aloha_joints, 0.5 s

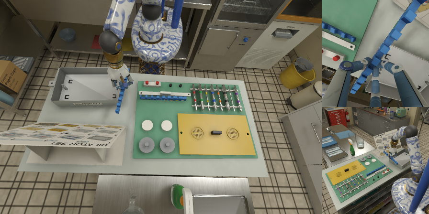R joints -6 23 -23 109 14 47 63, 490 -97 110, 6 1 -100, 3 -100 -1, 9, tips 0 -19 147, 5 6 145, -9 6 143. Torso joints 583. Base. Camera 871 78 732, -42 4 -91, -8 99 8
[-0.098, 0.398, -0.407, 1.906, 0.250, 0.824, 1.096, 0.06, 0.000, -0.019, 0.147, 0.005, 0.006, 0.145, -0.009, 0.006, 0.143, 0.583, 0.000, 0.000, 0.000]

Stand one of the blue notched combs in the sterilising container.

[-0.081, 0.409, -0.445, 1.899, 0.280, 0.823, 1.189, 0.00, 0.000, -0.004, 0.140, -0.002, -0.009, 0.137, -0.005, -0.001, 0.140, 0.583, 0.000, 0.000, 0.000]
